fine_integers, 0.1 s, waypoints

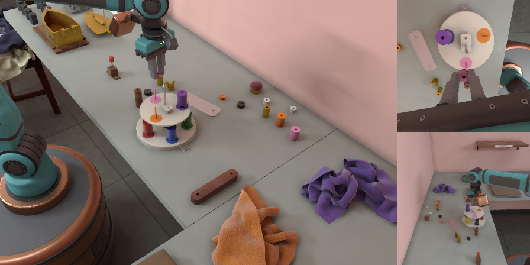R 470 -287 194, 0 -1 -100, -97 -25 0, 20. Base. Camera 28 -1089 817, 44 58 -69, 82 -58 3
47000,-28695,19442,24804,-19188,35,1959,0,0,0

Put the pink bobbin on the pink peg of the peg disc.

46371,-27631,15761,24740,-19309,17,0,-43,-88,8
